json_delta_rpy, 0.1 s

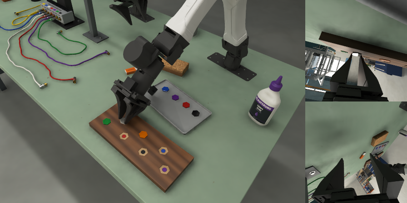R 229 -89 100, 26 60 -76, -39 78 48, 75. L 563 267 30, 78 4 -62, -11 99 -7, 22. Camera 783 636 545, -46 -52 -72, -76 66 2

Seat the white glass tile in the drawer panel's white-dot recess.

{"left": {"position": {"x": -2.3, "y": -0.2, "z": -0.2}, "rotation": {"roll": 0.6, "pitch": 1.4, "yaw": 0.0}, "grip": 0.24}}
